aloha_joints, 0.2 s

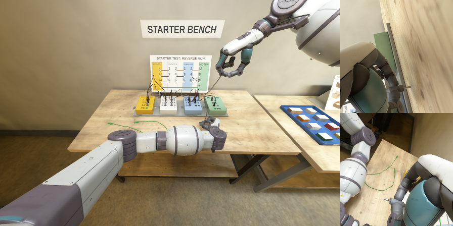R joints 115 59 -77 97 123 -82 -41, 650 -250 404, -7 1 -100, 12 99 0, 0, tips 26 43 133, 28 69 135, 9 56 79. L joints 75 3 -91 88 -16 -76 17, 732 -240 33, 79 45 -42, -51 86 -5, 0, tips 24 -43 132, 28 -70 135, 9 -55 79. Torso joints 507. Base. Head 0 43. Camera 180 0 623, 73 0 -68, 0 -100 0
[1.310, 0.054, -1.580, 1.534, -0.287, -1.328, 0.294, 0.00, 0.024, -0.043, 0.132, 0.028, -0.070, 0.135, 0.009, -0.055, 0.079, 2.000, 1.035, -1.343, 1.693, 2.140, -1.427, -0.709, 0.00, 0.026, 0.043, 0.133, 0.028, 0.069, 0.135, 0.009, 0.056, 0.079, 0.507, 0.000, 0.000, 0.000, -0.002, 0.750]

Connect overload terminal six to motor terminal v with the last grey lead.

[1.315, 0.053, -1.575, 1.540, -0.280, -1.334, 0.285, 0.00, 0.026, -0.054, 0.128, 0.029, -0.059, 0.130, 0.009, -0.056, 0.078, 1.979, 1.054, -1.333, 1.684, 2.096, -1.390, -0.779, 0.00, 0.027, 0.054, 0.129, 0.030, 0.059, 0.129, 0.009, 0.056, 0.079, 0.507, 0.000, 0.000, 0.000, 0.000, 0.750]
